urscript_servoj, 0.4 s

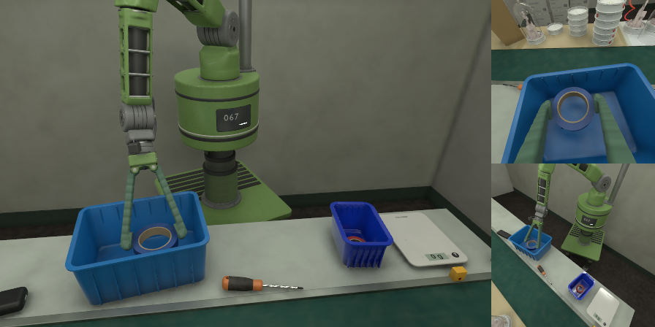R joints 50 58 110 125 28 18, 580 -406 857, 59 -9 -80, -16 -99 -1, 111. Torso joints 105. Camera 1222 -483 1407, -78 40 -48, 46 89 1
servoj([0.8654, 1.0060, 1.9168, 2.1731, 0.4947, 0.3133])
rq_move(53)
set_torso([0.105])

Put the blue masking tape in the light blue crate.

servoj([0.8566, 1.1541, 1.8436, 2.3045, 0.5407, 0.1837])
rq_move(75)
